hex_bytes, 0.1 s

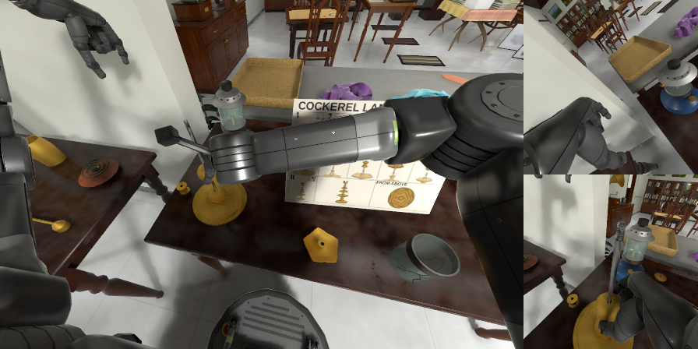R -152 349 289, -50 87 2, 3 0 100, 28, tips 14 18 124, 15 77 125, 6 45 63, -10 43 56, -22 42 51. L -370 153 474, 0 100 0, -20 0 -98, 44, tips 15 -6 125, 15 -88 126, 6 -44 74, -10 -40 66, -22 -39 60. Base. Camera 496, -3 78 62, 100 4 0

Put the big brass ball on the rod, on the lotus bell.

7A68058A2800800800DCB8008008008008008008008008008008008008008008007FF7F7806800800800889800800800800800800800800800800800800800800800800800800
